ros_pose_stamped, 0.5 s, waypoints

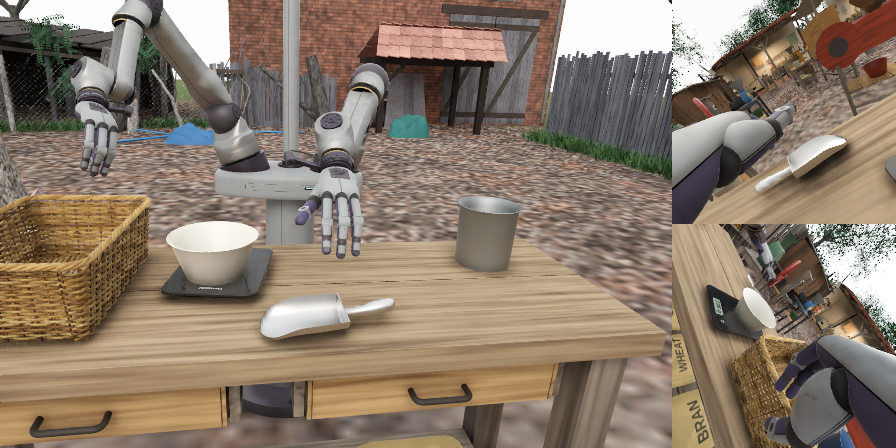R 561 -391 917, 35 -12 -93, 77 60 21, 32, tips 17 27 137, 25 76 138, 6 76 138, -14 77 133. L 819 94 846, 32 -6 -95, -94 -12 -31, 4, tips 71 -105 88, 30 -128 132, 5 -124 137, -18 -124 132. Camera 1569 58 1139, -95 6 -32, 5 100 4
right_pose: {position: {x: 0.5611, y: -0.3914, z: 0.9167}, orientation: {x: 0.447, y: 0.875, z: 0.025, w: 0.187}}
right_gripper: {position: 0.0324}
right_thumb: {thumb_x: 0.0168, thumb_y: 0.0269, thumb_z: 0.1372}
right_index: {index_x: 0.0247, index_y: 0.0758, index_z: 0.1379}
right_middle: {middle_x: 0.0055, middle_y: 0.0758, middle_z: 0.1377}
right_ring: {ring_x: -0.0141, ring_y: 0.0767, ring_z: 0.1333}
left_pose: {position: {x: 0.8193, y: 0.0945, z: 0.8456}, orientation: {x: -0.735, y: 0.658, z: -0.142, w: 0.083}}
left_gripper: {position: 0.0041}
left_thumb: {thumb_x: 0.0712, thumb_y: -0.1052, thumb_z: 0.0880}
left_index: {index_x: 0.0298, index_y: -0.1279, index_z: 0.1316}
left_middle: {middle_x: 0.0055, middle_y: -0.1236, middle_z: 0.1370}
left_ring: {ring_x: -0.0184, ring_y: -0.1239, ring_z: 0.1316}

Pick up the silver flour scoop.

right_pose: {position: {x: 0.5612, y: -0.3911, z: 0.9167}, orientation: {x: 0.447, y: 0.875, z: 0.025, w: 0.187}}
right_gripper: {position: 0.0335}
right_thumb: {thumb_x: 0.0170, thumb_y: 0.0270, thumb_z: 0.1372}
right_index: {index_x: 0.0247, index_y: 0.0756, index_z: 0.1379}
right_middle: {middle_x: 0.0055, middle_y: 0.0766, middle_z: 0.1381}
right_ring: {ring_x: -0.0144, ring_y: 0.0766, ring_z: 0.1333}
left_pose: {position: {x: 0.8499, y: 0.0625, z: 0.7975}, orientation: {x: -0.711, y: 0.669, z: -0.184, w: 0.111}}
left_gripper: {position: 0.0040}
left_index: {index_x: 0.0294, index_y: -0.1273, index_z: 0.1320}
left_middle: {middle_x: 0.0055, middle_y: -0.1230, middle_z: 0.1367}
left_ring: {ring_x: -0.0181, ring_y: -0.1241, ring_z: 0.1315}
